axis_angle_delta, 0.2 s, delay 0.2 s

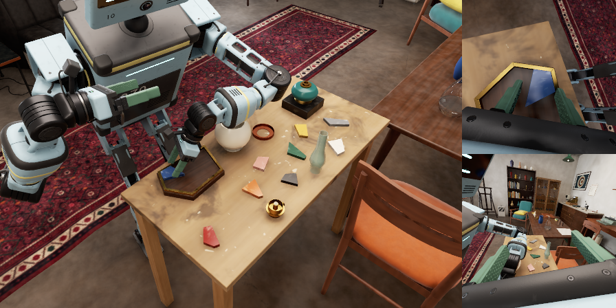R 470 -167 1260, 4 100 -7, 94 -2 34, 110. L 341 -58 837, -15 -49 -86, -94 34 -3, 58. Base. Camera 1126 -442 1725, -56 45 -70, 62 78 0

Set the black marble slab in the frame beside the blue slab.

right position: 0.0 0.0 0.0
left position: 7.5 3.4 1.5; rotation: -0.01 -0.82 0.57 15.7; gripper: 8.0
